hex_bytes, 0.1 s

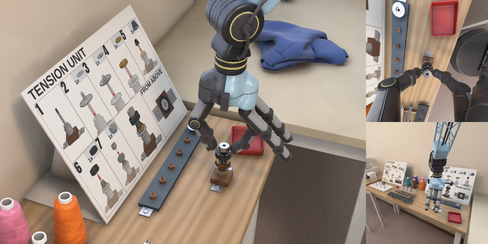R 96 679 887, 0 100 0, 98 0 -19, 26, tips 0 -26 176, 30 124 157, 0 23 178, -30 125 157. Camera 778, 1 58 82, 100 -2 0

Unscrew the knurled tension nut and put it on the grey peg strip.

7FB8038017FB803A66D43800800800800800800800800800800800800
